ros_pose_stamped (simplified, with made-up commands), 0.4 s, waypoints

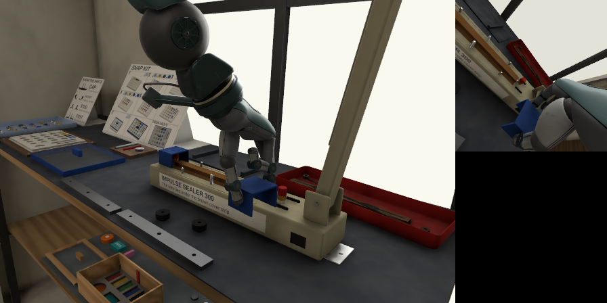R 81 -441 124, -18 -6 -98, 28 -96 0, 30, tips 15 16 124, 16 77 125, 6 44 63. Base. Camera -299 -219 310, 87 -41 -28, -42 -91 3
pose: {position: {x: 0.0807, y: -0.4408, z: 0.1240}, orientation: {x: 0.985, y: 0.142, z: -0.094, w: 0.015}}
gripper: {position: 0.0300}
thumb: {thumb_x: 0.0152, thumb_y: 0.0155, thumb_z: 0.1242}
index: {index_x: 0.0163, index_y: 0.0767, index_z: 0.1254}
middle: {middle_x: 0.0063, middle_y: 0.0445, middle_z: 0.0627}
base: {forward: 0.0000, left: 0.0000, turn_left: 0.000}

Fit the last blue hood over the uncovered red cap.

pose: {position: {x: 0.1319, y: -0.5055, z: 0.1257}, orientation: {x: 0.973, y: 0.202, z: -0.105, w: 0.023}}
gripper: {position: 0.0151}
thumb: {thumb_x: 0.0182, thumb_y: 0.0489, thumb_z: 0.1151}
index: {index_x: 0.0194, index_y: 0.0437, index_z: 0.1153}
middle: {middle_x: 0.0063, middle_y: 0.0445, middle_z: 0.0626}
base: {forward: 0.0000, left: 0.0000, turn_left: -0.001}
